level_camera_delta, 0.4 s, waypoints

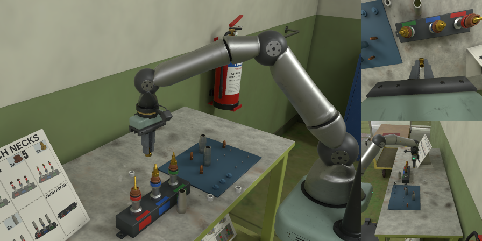R -90 543 954, 0 100 0, -66 0 -75, 11. Base. Camera 1525, 1 42 91, 100 -2 0

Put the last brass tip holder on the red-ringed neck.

R481459361501446500489 B500500500
